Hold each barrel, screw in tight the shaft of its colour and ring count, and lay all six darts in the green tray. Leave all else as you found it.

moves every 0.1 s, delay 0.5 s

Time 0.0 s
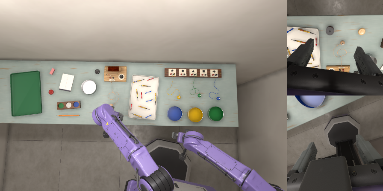C583 R556761226500600500598500480094e612663180 L462751253500600500402500520094e514662197

hold
Le491495495
Le478489489
Le466485483
Le461486481
Le459489481
L499498500500500501460e462492484
L494491503497499507460e481496493
L487482507494498514476e508502505
L477469512490497525500
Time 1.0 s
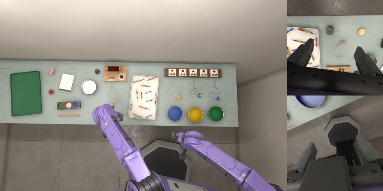C583 R556761226500600500598500480094e612663180 L462751253500600500402500520094e507658193

L472459516487497533500
L474460516488497532500
L480469512491498524500
L488483506495499514500
hold
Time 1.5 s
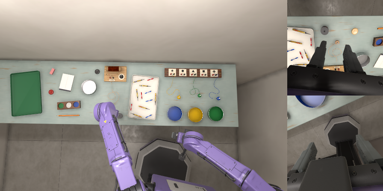C583 R556761226500600500598500480094e612663180 L458747254489599495402490519040e495655188

hold
hold
hold
R500498500 L500498500
R500491500e500491500 L500491500e500491500
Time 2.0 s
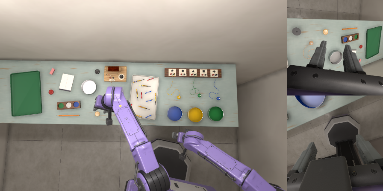C583 R557761226500600500598500480094e612663180 L449733260454586480412457520040e511662199

R500482500e500482500 L500482500e500482500
R500474500e500475499 L500474500e499475500
R500471499e501474498 L500471499e499475499
R500472500e501475498 L500472499e500476499
R500475500e501476500 L500475500e500477500
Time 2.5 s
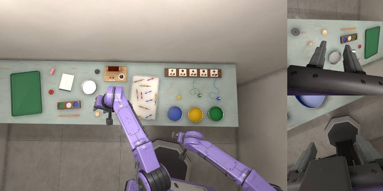C583 R556760226500600500598500480094e612663180 L449732260452585480412456520040e511662199

R500481500e499478502 L500480500e500477502
R500488500e499483503 L500488500e500482503
hold
hold
hold
